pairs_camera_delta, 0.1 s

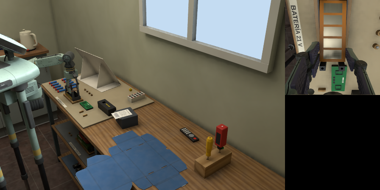R -504 -43 2057, 3 89 46, 82 -29 50, 51. Base. Camera 980, -3 -89 -45

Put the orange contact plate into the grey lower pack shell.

position x=+0 y=+12 z=+6 grip=-8 | base forward=+0 left=+0 turn_left=+0.0
